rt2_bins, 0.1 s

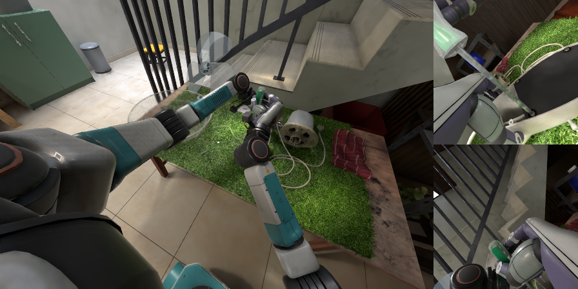R 617 155 272, 70 71 -2, 70 -69 22, 17, tips 15 31 121, 21 63 123, 5 62 123, -13 60 120, -27 59 108. L 697 130 94, 20 -15 -97, -13 97 -18, 71, tips 16 -6 122, 21 -96 121, 4 -89 123, -12 -87 120, -28 -88 105. Camera 174 42 544, 53 35 -77, 55 -84 0

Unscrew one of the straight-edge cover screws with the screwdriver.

0 128 128 128 132 128 110 248 128 128 128 128 128 128 128 128 128 128 128 128 128 128 128 128 128 128 128 128 128 101 128 128 128 128 128 128 128 128 128 128 128 128 128 128 128
